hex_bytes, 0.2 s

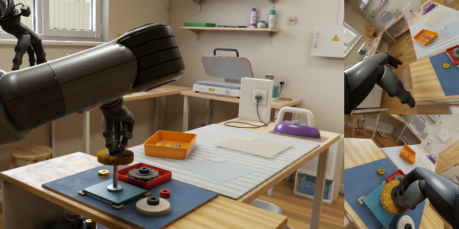R -143 300 1023, 0 100 -1, 34 1 94, 22, tips 17 26 123, 25 65 124, 6 66 124, -14 43 57. L -419 98 1145, 0 100 0, -30 0 -95, 96, tips 17 13 122, 29 -106 123, 6 -107 125, -18 -107 121. Camera 1291, 1 19 98, 100 -4 0

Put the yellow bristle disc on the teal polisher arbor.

8017FE831800800800EBF800800800800800800800800800800800800800800800800800800000800800800800800800800800800800800800
